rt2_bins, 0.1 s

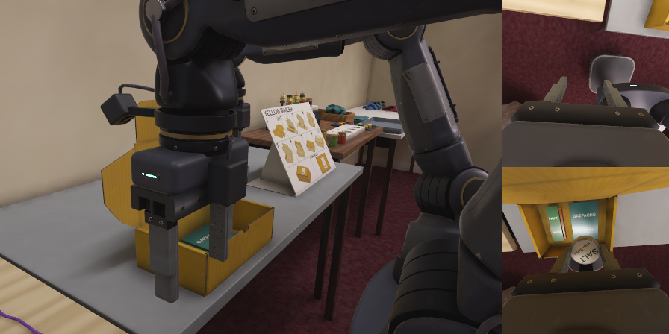R 491 -45 201, -1 0 -100, 0 -100 0, 54. L 292 315 207, 0 0 -100, -1 -100 0, 70. Base. Camera 108 554 396, 46 -85 -28, -87 -49 5

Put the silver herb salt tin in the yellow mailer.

0 128 128 123 128 128 128 146 128 128 122 128 128 128 93 128 128 128
